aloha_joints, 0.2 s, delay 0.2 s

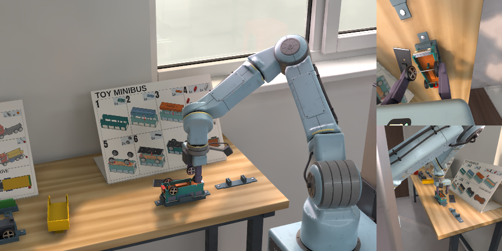R joints -75 -55 -111 121 -83 66 -16, 288 -364 82, 0 0 -100, 0 100 0, 57. Torso joints 502. Camera 876 1131 1016, -32 -85 -43, -94 35 0
[-1.308, -0.952, -1.936, 2.107, -1.457, 1.160, -0.286, 0.79, 0.502]

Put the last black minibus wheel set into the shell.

[-1.309, -0.954, -1.939, 2.108, -1.461, 1.156, -0.278, 0.72, 0.502]
